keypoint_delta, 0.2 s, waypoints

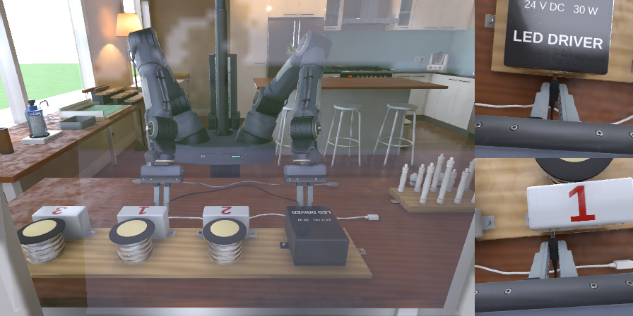R -216 422 715, -1 92 -39, -100 0 1, 12. L 189 421 712, 0 92 -38, -100 0 1, 12. Base. Camera 482, 0 35 94, 100 1 0

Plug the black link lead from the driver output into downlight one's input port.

R499500494489499500513499500 L500500492511499500487499500 B500500500
